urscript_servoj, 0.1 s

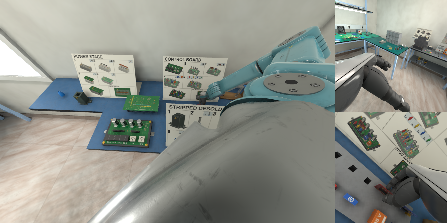R joints 71 89 -125 102 -155 35 -71, 268 -543 833, -13 14 -98, 67 -71 -19, 12, tips 15 32 125, 21 62 125, 4 56 125. L joints 133 36 -134 141 66 -106 -148, 421 297 1185, 76 11 -64, 15 -99 0, 96, tips 15 12 123, 21 -106 124, 4 -106 125. Torso joints 405. Base. Head -44 56. Camera 90 -49 1449, 40 -38 -83, -69 -72 0
servoj([1.2467, 1.5503, -2.1859, 1.7841, -2.7080, 0.6044, -1.2436]) # right
rq_move(223) # right
set_thumb([0.015, 0.032, 0.125]) # right
set_index([0.021, 0.062, 0.125]) # right
set_middle([0.004, 0.056, 0.125]) # right
servoj([2.3231, 0.6357, -2.3359, 2.4683, 1.1464, -1.8516, -2.5804]) # left
rq_move(0) # left
set_thumb([0.015, 0.012, 0.123]) # left
set_index([0.021, -0.106, 0.124]) # left
set_middle([0.004, -0.106, 0.125]) # left
set_torso([0.405])
set_base([0.000, 0.000, 0.0000])
set_head([-0.7620, 0.9794])

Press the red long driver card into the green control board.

servoj([1.2456, 1.5488, -2.1864, 1.7828, -2.7098, 0.6035, -1.2407]) # right
rq_move(231) # right
set_thumb([0.015, 0.034, 0.125]) # right
set_middle([0.004, 0.053, 0.125]) # right
set_base([0.000, 0.000, -0.0001])
